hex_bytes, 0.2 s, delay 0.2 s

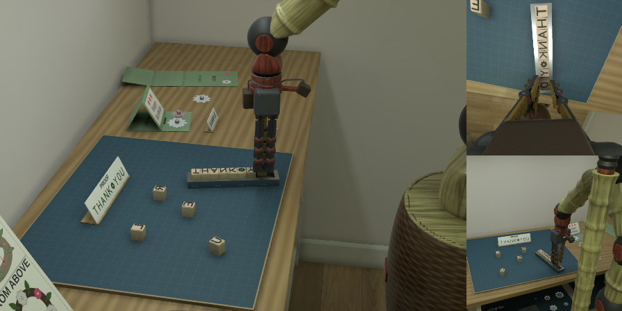R 71 746 1386, -1 100 0, -7 0 100, 23. Base. Camera 811, 0 47 88, 100 -1 0

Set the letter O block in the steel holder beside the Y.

817801839800800800DB9800800800
